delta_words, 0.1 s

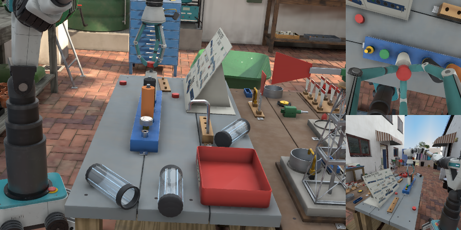R -56 382 1516, -1 100 0, -28 0 -96, 26, tips 0 -19 198, 17 10 199, -17 10 199. Base. Camera 574, 2 36 93, 100 -6 0

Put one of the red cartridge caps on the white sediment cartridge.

R down 3 away 1 tipright 1 close 15t500511497i484490494m515491495 B500500500
